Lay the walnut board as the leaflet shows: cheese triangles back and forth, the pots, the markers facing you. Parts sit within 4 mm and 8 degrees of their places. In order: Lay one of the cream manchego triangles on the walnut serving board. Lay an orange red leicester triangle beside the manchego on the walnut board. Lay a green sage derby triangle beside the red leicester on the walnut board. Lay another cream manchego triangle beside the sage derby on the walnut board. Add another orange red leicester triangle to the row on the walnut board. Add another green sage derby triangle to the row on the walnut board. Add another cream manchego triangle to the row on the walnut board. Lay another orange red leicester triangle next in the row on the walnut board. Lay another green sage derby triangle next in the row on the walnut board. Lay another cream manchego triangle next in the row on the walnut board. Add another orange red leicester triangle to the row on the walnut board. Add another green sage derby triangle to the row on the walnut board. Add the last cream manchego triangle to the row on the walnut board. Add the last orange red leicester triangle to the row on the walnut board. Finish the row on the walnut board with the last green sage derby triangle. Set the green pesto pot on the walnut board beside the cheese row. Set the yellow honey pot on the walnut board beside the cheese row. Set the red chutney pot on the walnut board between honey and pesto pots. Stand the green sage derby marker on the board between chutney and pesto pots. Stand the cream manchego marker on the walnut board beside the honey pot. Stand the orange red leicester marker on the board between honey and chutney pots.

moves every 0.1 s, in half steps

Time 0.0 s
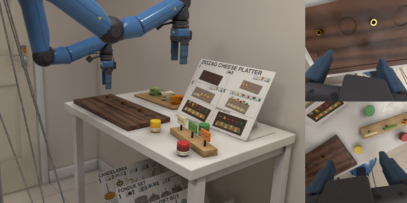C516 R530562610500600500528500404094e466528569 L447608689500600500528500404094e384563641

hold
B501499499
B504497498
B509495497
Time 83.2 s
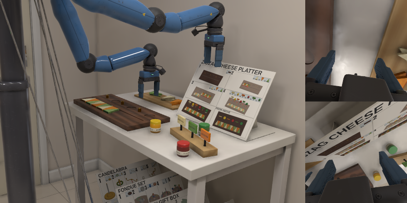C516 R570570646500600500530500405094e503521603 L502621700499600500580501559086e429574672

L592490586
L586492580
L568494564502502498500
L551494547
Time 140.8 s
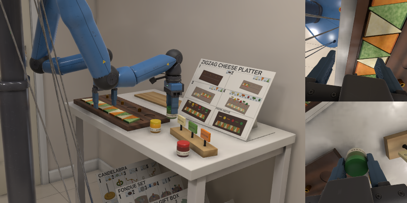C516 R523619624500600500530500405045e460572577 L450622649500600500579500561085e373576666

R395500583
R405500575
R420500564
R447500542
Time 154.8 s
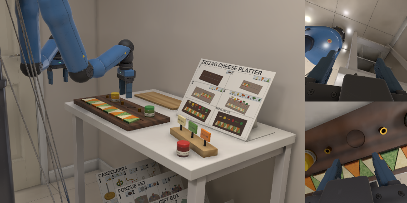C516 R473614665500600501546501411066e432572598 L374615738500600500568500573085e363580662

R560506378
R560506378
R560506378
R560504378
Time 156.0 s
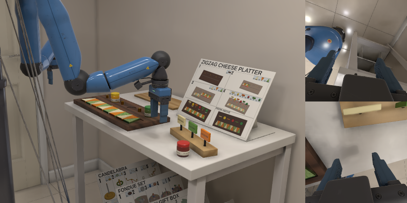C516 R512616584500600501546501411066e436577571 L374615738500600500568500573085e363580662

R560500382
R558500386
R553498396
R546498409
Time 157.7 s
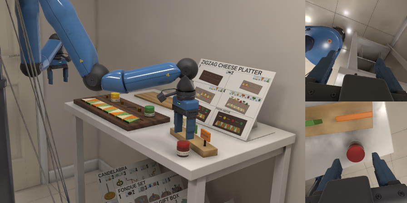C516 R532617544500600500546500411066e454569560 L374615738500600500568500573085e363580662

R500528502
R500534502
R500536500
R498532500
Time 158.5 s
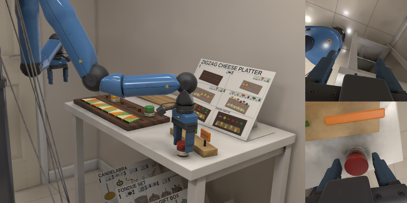C516 R532628545500600500546500411066e453570560 L374615738500600500568500573085e363580662

hold
hold
hold
hold
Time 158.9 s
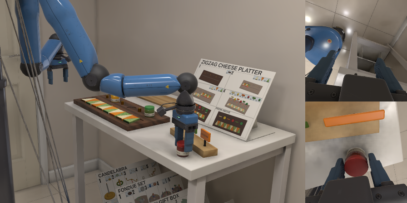C516 R532629545500600500546500411045e454570560 L374615738500600500568500573085e363580662

hold
R498498500
R498494500
R498484502
R496462506
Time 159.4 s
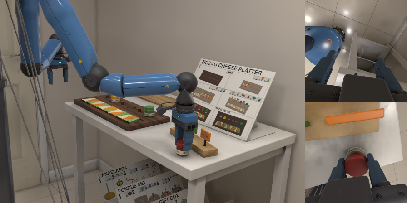C516 R532627545500600500546500411045e453570560 L374615738500600500568500573085e363580662

R489446515
R478442530
R467448546
R456466567
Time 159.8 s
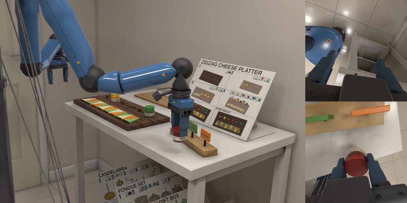C516 R527615551500600500546500411045e449572562 L374615738500600500568500573085e363580662

R446484586
R439496600
R435500611
R434500617
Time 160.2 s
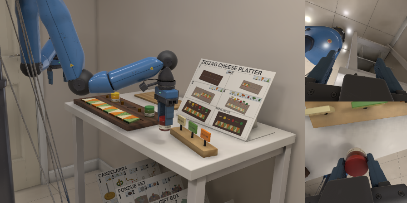C516 R515613573500600499546499411045e438576569 L374615738500600500568500573085e363580662

R436500619
R438500620
R440500622
R446500624
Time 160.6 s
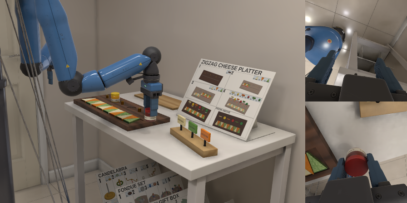C516 R501613599500600499546499411045e429578573 L374615738500600500568500573085e363580662

R449500628
R453502627
R455502629
R457504631
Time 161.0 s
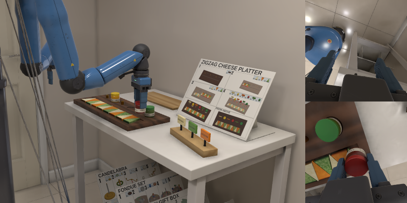C516 R490614627500600499546499411045e429577580 L374615738500600500568500573085e363580662

R461508631
R465510629
R470510622
R475512606
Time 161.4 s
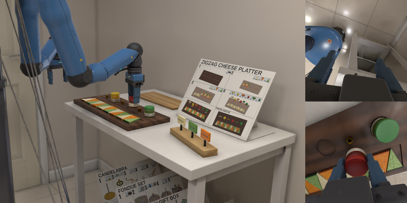C516 R482616654500600499546499411045e434573593 L374615738500600500568500573085e363580662

R480512590
R486508565
R493504545
R498502526
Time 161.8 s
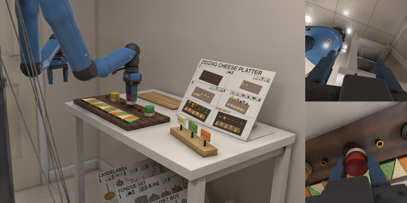C516 R479618669500600500546500411045e436569603 L374615738500600500568500573085e363580662

R499500512
hold
hold
R500500500
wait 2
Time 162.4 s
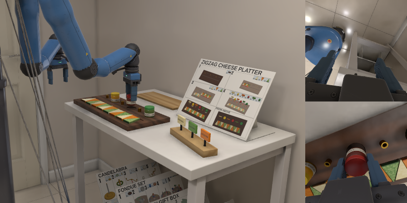C516 R479619671500600500546500411045e436569604 L374615738500600500568500573085e363580662

R500504500
R500510500
R500514500
R500518500
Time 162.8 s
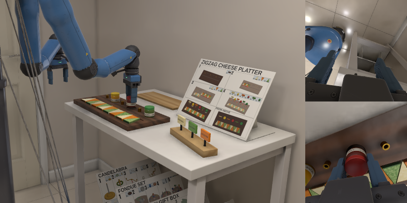C516 R479621671500600500546500411045e436569604 L374615738500600500568500573085e363580662

R500516500
R500512500
R500506498
R500504498502500500521
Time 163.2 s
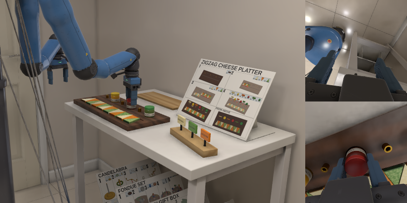C516 R479624671500600500546500411045e436569604 L374615738500600500568500573085e363580662

hold
R500498500500500500500
hold
hold
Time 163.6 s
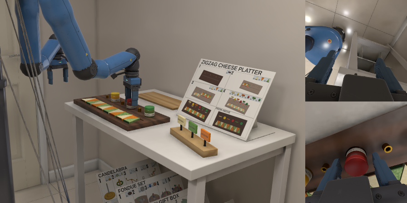C516 R479624671500600500546501411066e436569603 L374615738500600500568500573085e363580662

R498500500
hold
R500494500
R500486500
R500472500
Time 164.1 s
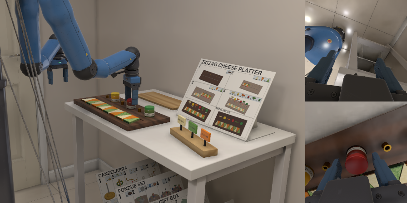C516 R479622671500600500546501411066e436569603 L374615738500600500568500573085e363580662

R502462496500498500470
R507464489500496500500
R513476479500492500500
R525490460500482500500
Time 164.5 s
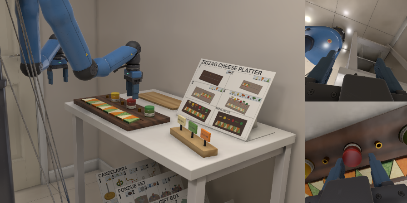C516 R481615668500600501550501414045e436569603 L373615738500600500568500573085e363580662

R538496439498474500500
R553498418498466500500
R564496403500458500500
R569496391500452500500
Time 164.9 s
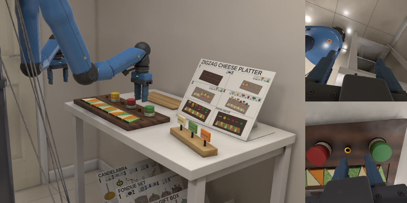C516 R493614649499600501573501431036e438572594 L374615738500600500568500573085e363580662

R573494387500450500500
R574490385498450500500
R574490385498450498500
R575490387500450498500
